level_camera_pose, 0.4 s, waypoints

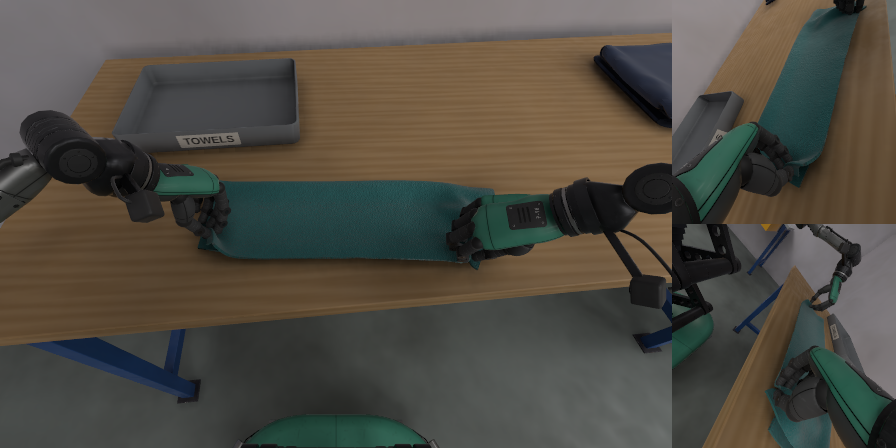R 212 430 248, -5 98 21, -100 -6 4, 6, tips 17 39 122, 21 58 124, 4 62 125, -13 58 122, -27 59 109. L -202 418 288, -7 99 -12, -65 -14 -75, 1, tips 16 -40 123, 21 -57 125, 4 -55 124, -12 -52 121, -27 -54 109. Base. Head 0 45. Camera 448, 0 81 58, 100 0 0
R553607312495598521400494504006t500500500i500500500m500500500r500500500l500500500 L449605322493599488435486425001t500500500i500500500m500500500r500500500l500500500 B500500500 E500500

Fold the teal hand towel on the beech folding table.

R554604314495598521400494504000t499508498i500495499m501496499r500498500 L450605322493599488435486425000t501492497i500505498m500501499
